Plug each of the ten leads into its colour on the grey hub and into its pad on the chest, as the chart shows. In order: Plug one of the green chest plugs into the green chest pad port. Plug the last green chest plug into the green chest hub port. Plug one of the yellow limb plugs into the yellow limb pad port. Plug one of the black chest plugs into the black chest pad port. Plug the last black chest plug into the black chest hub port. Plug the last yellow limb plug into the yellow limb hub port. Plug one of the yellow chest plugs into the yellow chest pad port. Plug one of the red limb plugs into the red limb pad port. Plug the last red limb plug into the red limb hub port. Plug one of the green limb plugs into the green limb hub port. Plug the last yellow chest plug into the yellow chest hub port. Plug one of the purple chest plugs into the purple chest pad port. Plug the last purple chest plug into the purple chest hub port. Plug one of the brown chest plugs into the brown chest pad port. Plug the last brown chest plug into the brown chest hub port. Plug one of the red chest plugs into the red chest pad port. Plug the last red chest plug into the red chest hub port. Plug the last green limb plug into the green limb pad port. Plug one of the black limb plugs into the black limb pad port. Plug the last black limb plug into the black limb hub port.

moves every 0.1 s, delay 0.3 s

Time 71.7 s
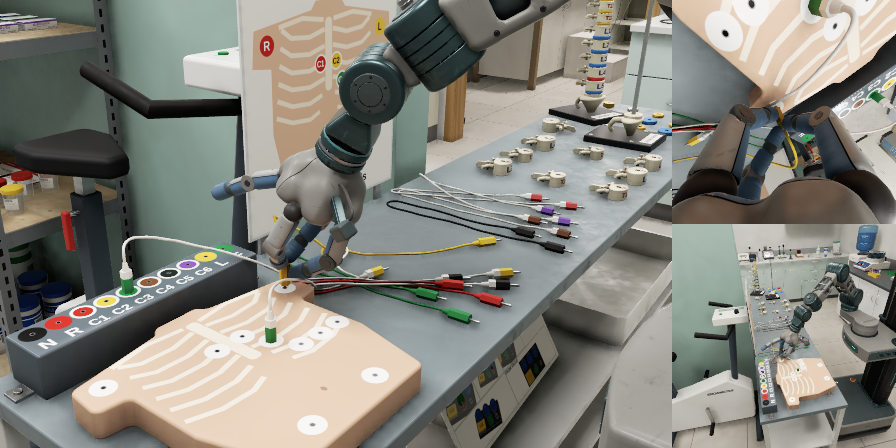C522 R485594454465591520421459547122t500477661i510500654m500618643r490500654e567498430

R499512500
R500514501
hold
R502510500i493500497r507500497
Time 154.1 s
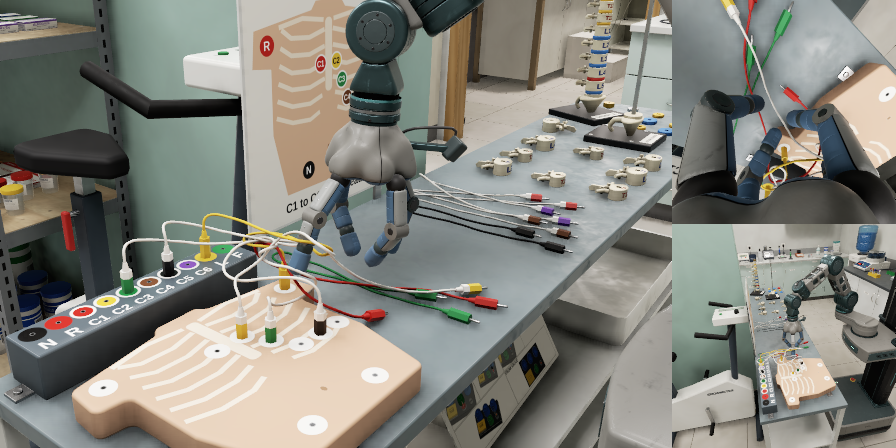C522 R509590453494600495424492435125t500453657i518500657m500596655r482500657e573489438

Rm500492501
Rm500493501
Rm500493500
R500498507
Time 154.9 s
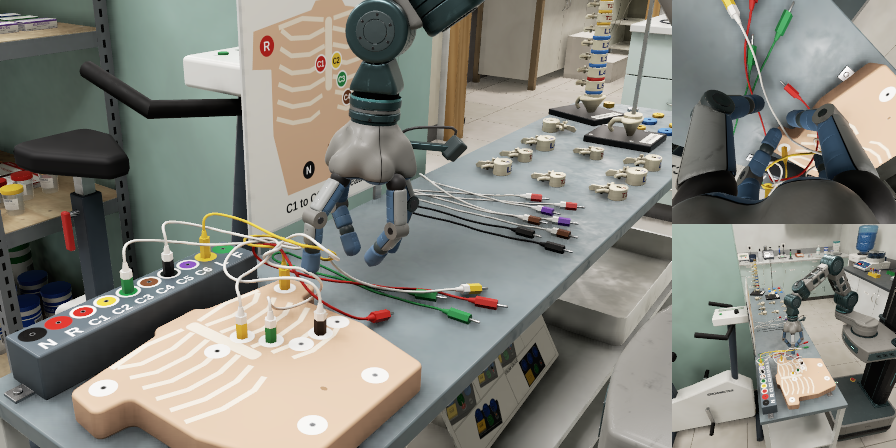C522 R509589455494600495424492435107t500453657i518500657m500579657r482500657e573489439

R499492528
R499490527
R500488526
R500483522
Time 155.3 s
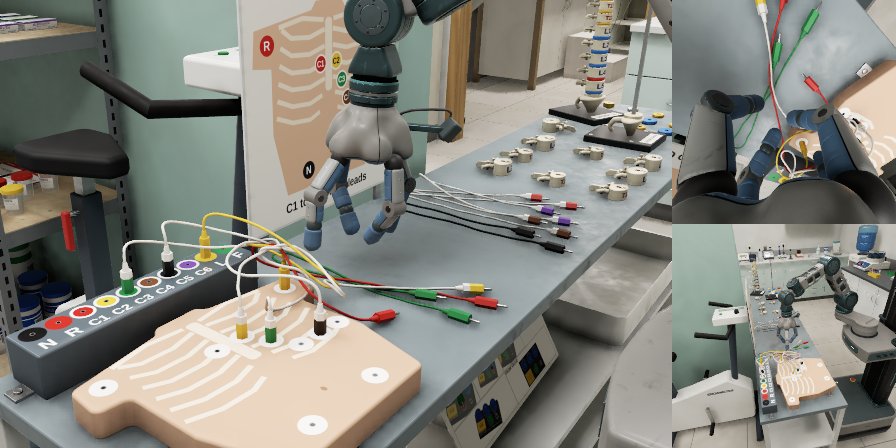C522 R509586467494600495424492435107t500453657i518500657m500579657r482500657e572490444

R500478517
R500475511
R501475505
R501481501
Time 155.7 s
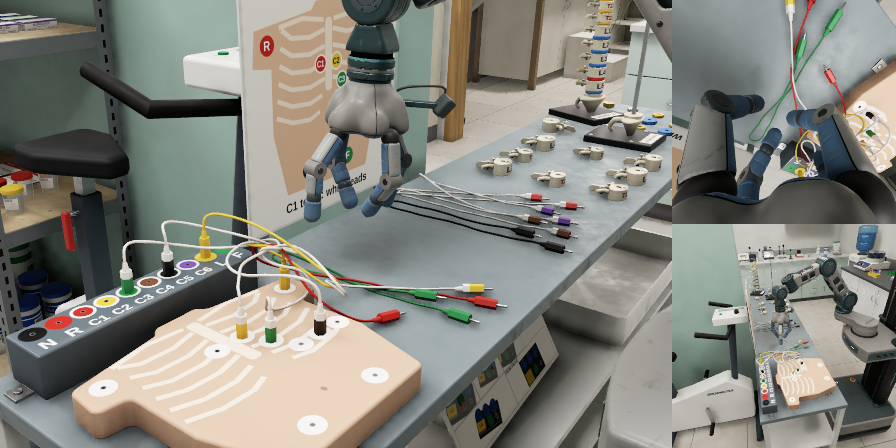C522 R508580477493600495424492435107t500453657i518500657m500579657r482500657e572490448

R500491500
hold
hold
hold
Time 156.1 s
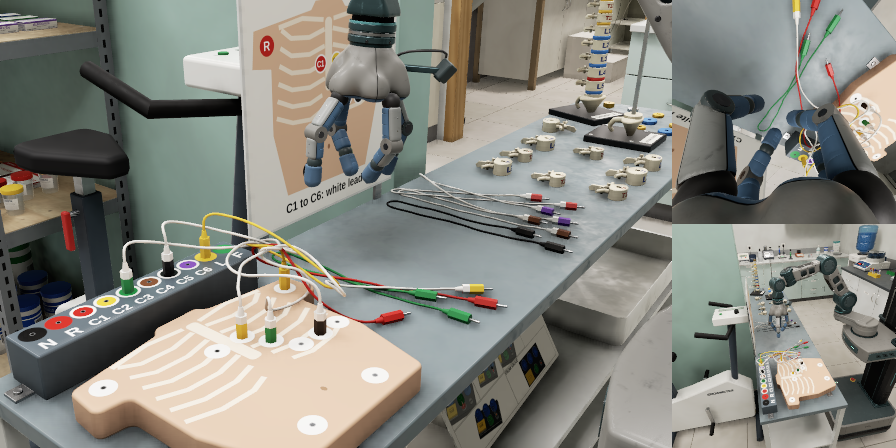C522 R509571479493600495424492435107t500453657i518500657m500579657r482500657e573489447

hold
hold
hold
Rm500492500
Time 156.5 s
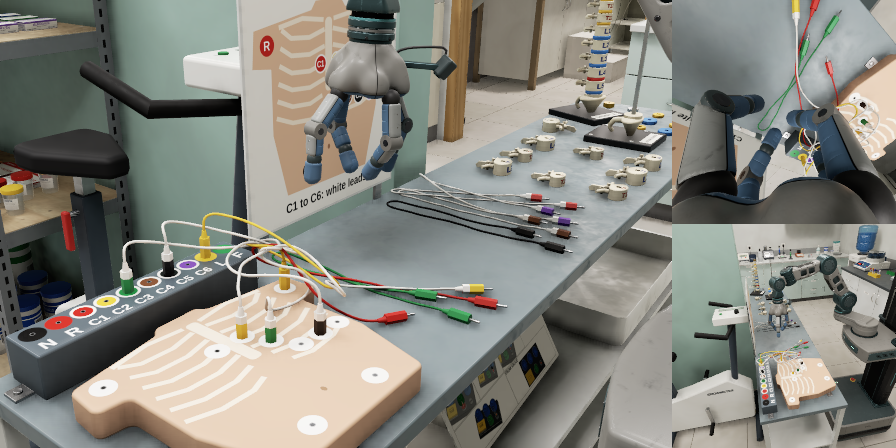C522 R508571479493600495424492435107t500453657i518500657m500579657r482500657e573489447

Rm500480502
Rm500480502
Rm500480500
Rm500480499
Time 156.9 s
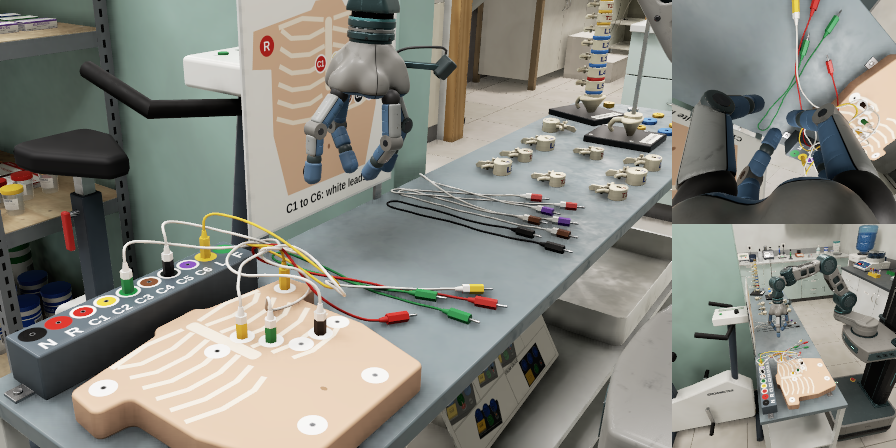C522 R508571479493600495424492435106t500453657i518500657m500578657r482500657e573489447

Rm500482498
Rm500487499
hold
hold
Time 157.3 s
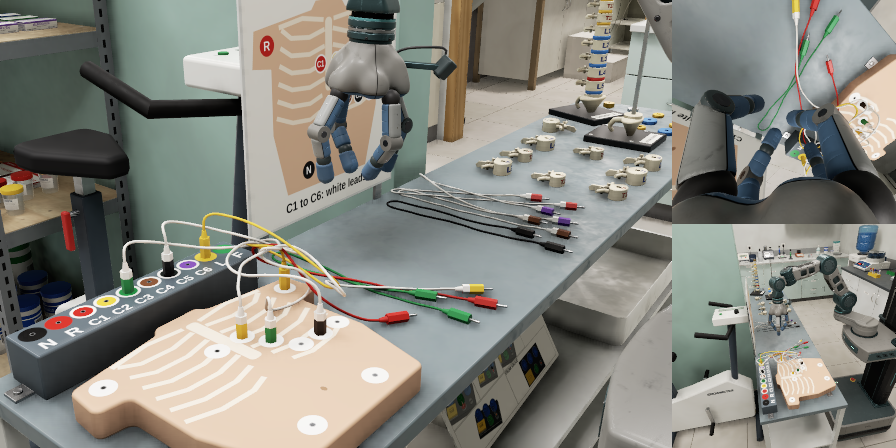C522 R508571479493600495424492435079t500453657i518500657m500551658r482500657e573489447

R502503487500504500500
R505506474500508500500
R507507463500510499500
R507509460500511499500
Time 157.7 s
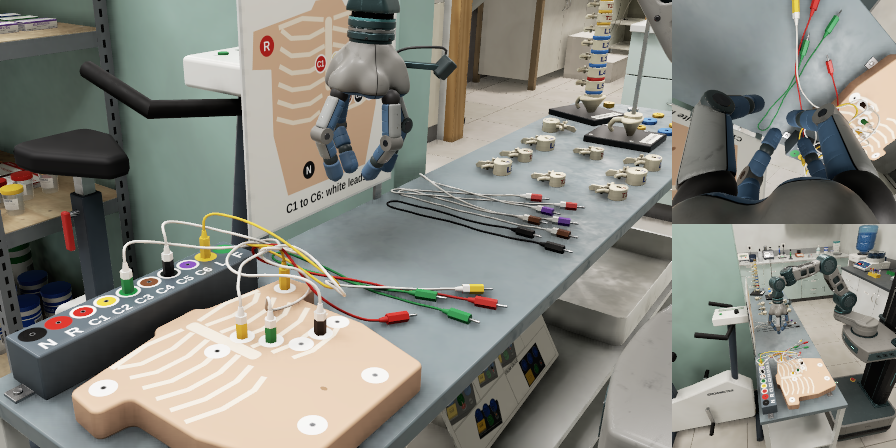C522 R508571479493600495424492436070t500453657i518500657m500541658r482500657e574488446

R507510459500512500500
R507510458500512500500
R507512461499512500500
R506517467499511500500
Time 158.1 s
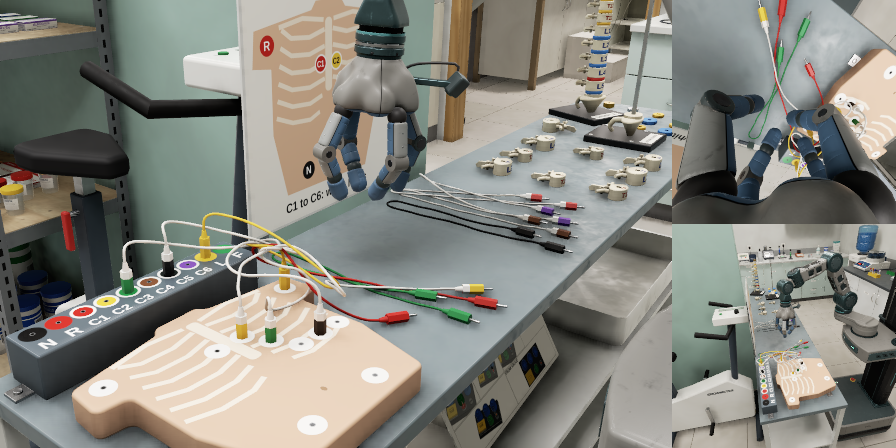C522 R511575463493600496415492448069t500453657i518500657m500541658r482500657e579484438

R504523479
R501526489500502500500
R500527496e490509502
R500525499
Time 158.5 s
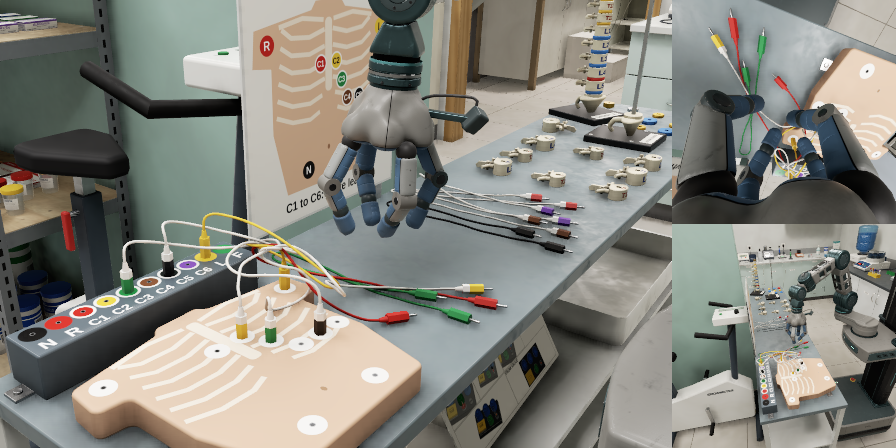C522 R514581448492600497407492463069t500453657i518500657m500541658r482500657e580483433

R501515501
hold
hold
hold
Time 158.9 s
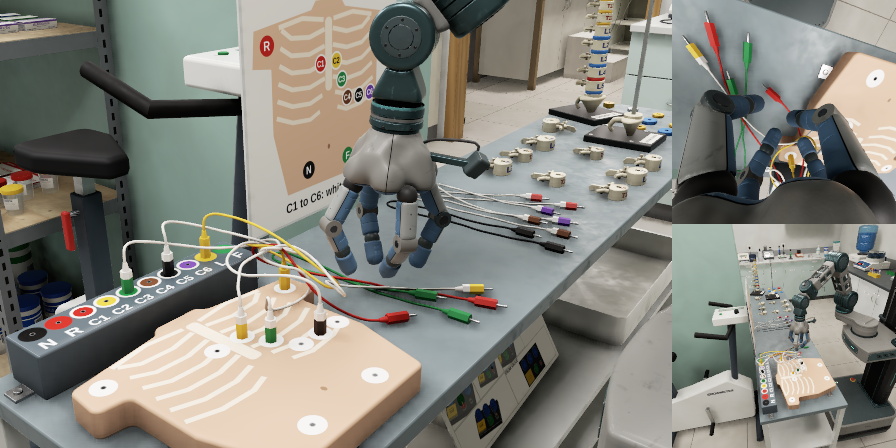C522 R515592446493600497407492463069t500453657i518500657m500541658r482500657e577486434

hold
R500511500500501500500
R501523500
R501529500500502500500
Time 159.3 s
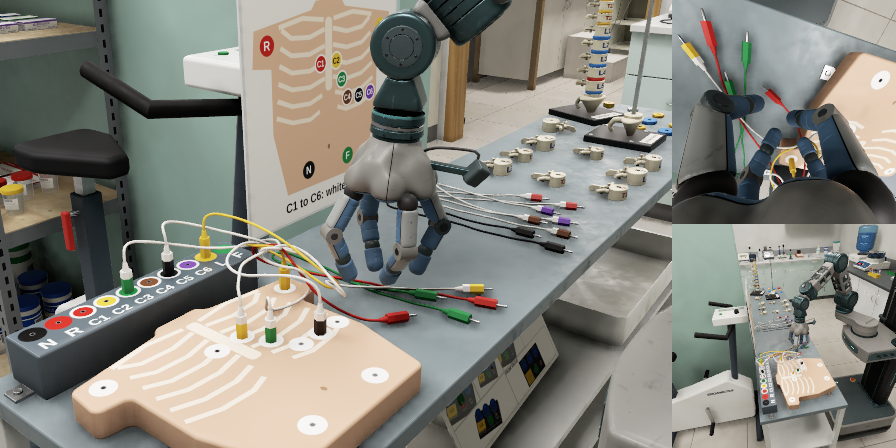C522 R515592447493600497407492463069t500453657i518500657m500541658r482500657e577486434

R501527500
R501519500500501500500
R500512500
R500509500
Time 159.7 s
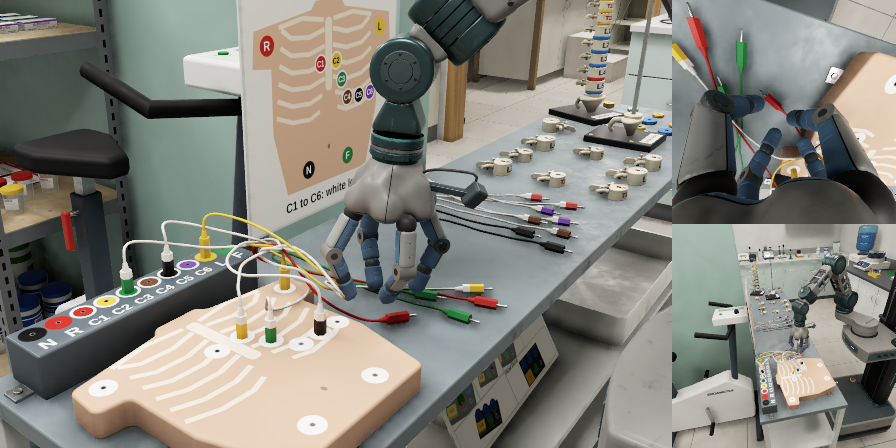C522 R515602447493600497407492465069t500453657i518500657m500541658r482500657e571489436

R500507500
R500505500
Rt500501500
hold
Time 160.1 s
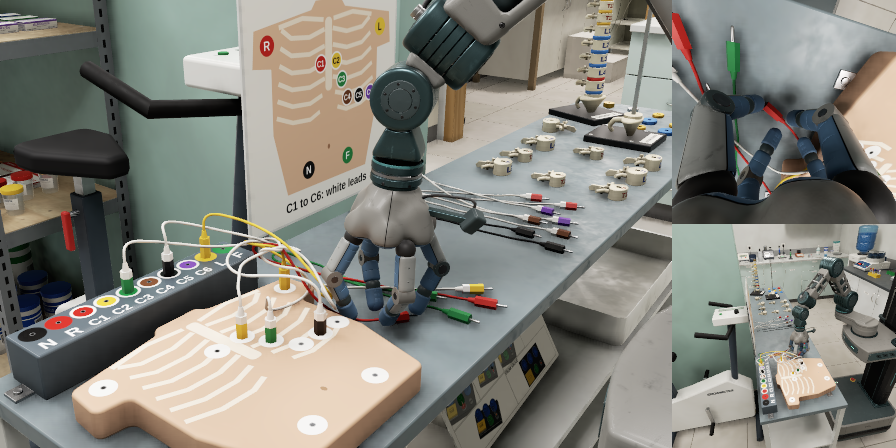C522 R515607447493600497406492466070t500452657i518500657m500541658r482500657e569491436

hold
Rt500502500
hold
hold
